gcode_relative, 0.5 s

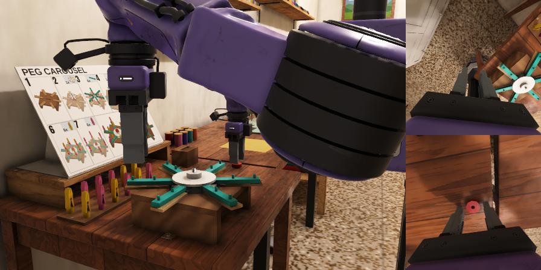R 402 -271 35, 0 0 -100, -3 -100 0, 46. L 353 376 218, 0 0 -100, 41 -91 0, 28. Base. Camera 69 793 346, 38 -90 -21, -92 -39 -1

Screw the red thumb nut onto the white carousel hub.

T1 G91 G1 X-0.3 Y0.2 Z-13.0 A0.3 B0.0 C0.2 S5.7
